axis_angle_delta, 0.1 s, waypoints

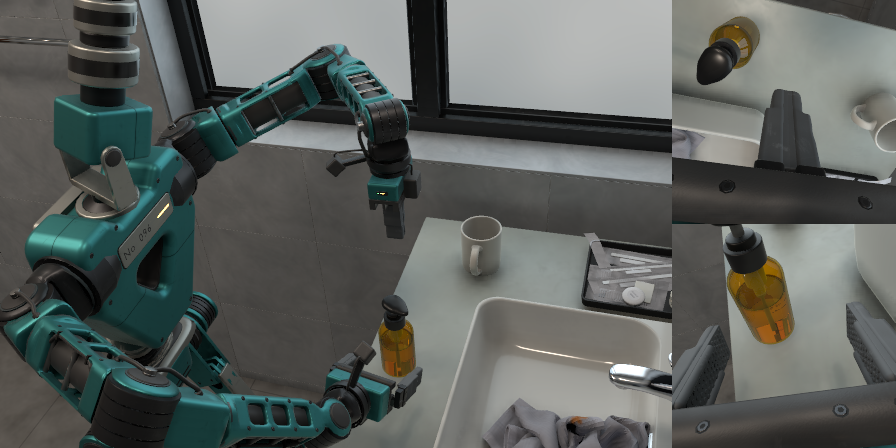R 486 -1 99, 13 91 -40, 99 -15 -1, 94. L 462 169 249, 1 -2 -100, -2 100 -2, 0. Camera 803 -793 1063, -33 72 -61, 93 34 -11

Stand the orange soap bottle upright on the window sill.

right position: 0.0 0.1 -0.1; rotation: 0.73 -0.40 0.55 0.6
left position: -0.5 -0.2 -0.1; rotation: -0.27 -0.19 0.94 7.4; gripper: 4.0
